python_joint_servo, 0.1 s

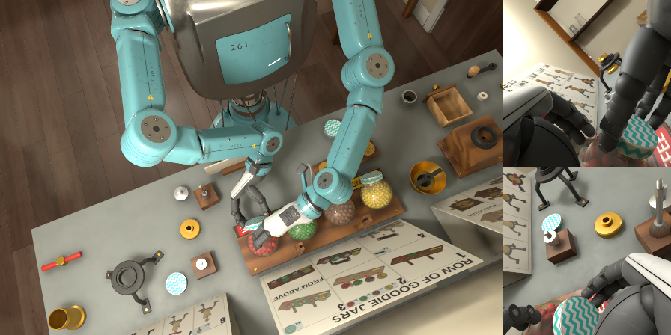R joints 96 17 -125 106 49 -91 -113, 517 -165 925, 88 0 -47, -31 -76 -57, 62, tips 15 8 124, 21 86 125, 4 85 125. L joints 74 -2 -81 44 117 -36 -60, 566 -150 934, 8 -37 -92, -20 90 -38, 46, tips 15 -17 124, 21 -77 126, 4 -79 126. Torso joints 338. Base. Camera 716 -198 1853, -34 8 -94, 37 93 -6
right.servo_j([1.677, 0.296, -2.174, 1.849, 0.858, -1.582, -1.972])
right.gripper.move(0.062)
right.move_thumb(0.015, 0.008, 0.124)
right.move_index(0.021, 0.086, 0.125)
right.move_middle(0.004, 0.085, 0.125)
left.servo_j([1.289, -0.043, -1.412, 0.764, 2.039, -0.634, -1.052])
left.gripper.move(0.046)
left.move_thumb(0.015, -0.017, 0.124)
left.move_index(0.021, -0.077, 0.126)
left.move_middle(0.004, -0.079, 0.126)
torso.move(0.338)
base.move(0.000, 0.000, 0.000)

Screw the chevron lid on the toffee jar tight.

right.servo_j([1.677, 0.298, -2.176, 1.849, 0.856, -1.581, -1.973])
right.gripper.move(0.059)
right.move_thumb(0.015, 0.011, 0.124)
right.move_index(0.021, 0.083, 0.125)
right.move_middle(0.004, 0.083, 0.125)
left.servo_j([1.286, -0.048, -1.414, 0.753, 2.038, -0.639, -1.057])
left.gripper.move(0.043)
left.move_thumb(0.015, -0.018, 0.124)
left.move_index(0.021, -0.075, 0.126)
left.move_middle(0.005, -0.076, 0.126)
